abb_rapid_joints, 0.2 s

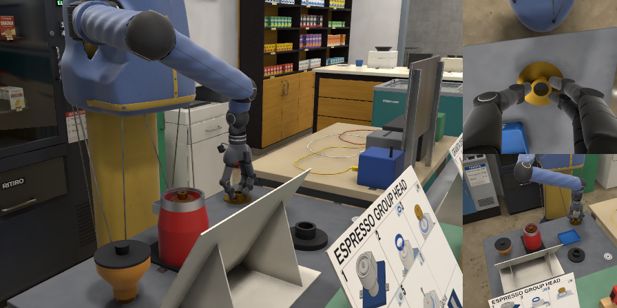R joints 88 17 -117 116 -66 -13 96, 548 16 31, -1 1 -100, -1 100 1, 29, tips 0 -26 176, 15 26 178, -15 25 178. Torso joints 734. Base. Camera 1568 -1038 588, -68 68 -28, 71 71 0
MoveAbsJ [88.3,17.0,-116.7,116.5,-65.7,-13.2,96.4], vmax, fine, tool0;
g_MoveTo 29.3;
Set_thumb [0.0,-26.2,175.6];
Set_index [15.2,25.8,177.8];
Set_middle [-15.2,25.3,177.6];
Set_torso [734.1];
Set_base [0.0,0.0,0.0];

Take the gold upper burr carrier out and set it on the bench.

MoveAbsJ [88.4,16.9,-116.7,116.5,-66.0,-13.1,96.6], vmax, fine, tool0;
g_MoveTo 33.6;
Set_thumb [0.0,-29.0,175.7];
Set_index [15.2,29.1,177.9];
Set_middle [-15.2,28.5,177.7];
Set_base [0.0,-0.1,0.0];
